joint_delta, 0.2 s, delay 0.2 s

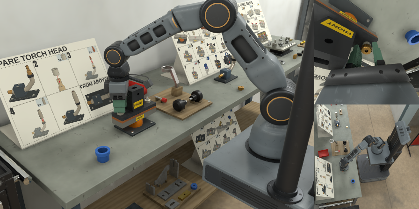R joints -28 33 89 0 58 166, 508 234 106, 1 0 -100, -67 74 -1, 31. Torso joints 482. Base. Camera -273 878 616, 61 -65 -45, -73 -69 1

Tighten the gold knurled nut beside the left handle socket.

R501498502503498051508 B500500500
